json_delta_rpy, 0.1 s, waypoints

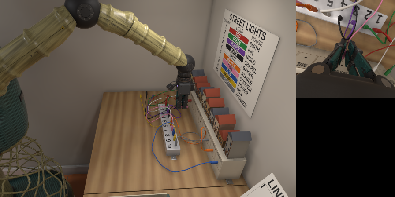R 931 -155 90, 2 0 -100, 25 97 1, 9. Base. Camera 483 -939 718, 27 79 -55, 95 -32 1

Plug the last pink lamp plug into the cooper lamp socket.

{"arm": {"position": {"x": -0.6, "y": 0.1, "z": -4.9}, "rotation": {"roll": -0.1, "pitch": -0.2, "yaw": 0.2}, "grip": 0.00}, "base": {"forward": 0.0, "left": 0.1, "turn_left": 0.0}}
